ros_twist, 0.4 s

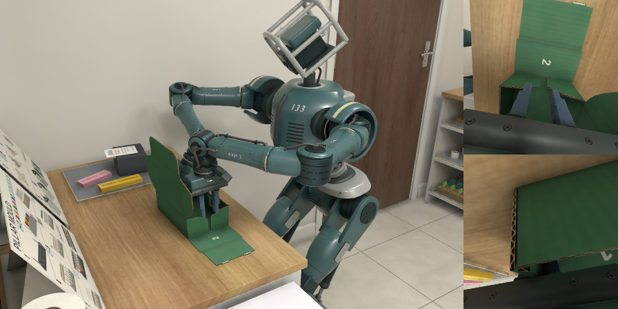R 503 -95 27, 60 1 -80, -2 100 0, 10. L 476 117 75, -5 0 -100, 100 -3 -5, 31. Base. Camera 979 1086 709, -47 -79 -39, -85 52 -1

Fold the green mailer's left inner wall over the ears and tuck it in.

right_twist: {linear: {x: 0.001, y: -0.002, z: -0.030}, angular: {x: 0.01, y: 0.01, z: 0.00}}
right_gripper: {position: 0.008}
left_twist: {linear: {x: 0.000, y: 0.000, z: 0.000}, angular: {x: 0.00, y: 0.00, z: 0.00}}
left_gripper: {position: 0.033}
cmd_vel: {linear: {x: 0.000, y: 0.000}, angular: {z: 0.000}}
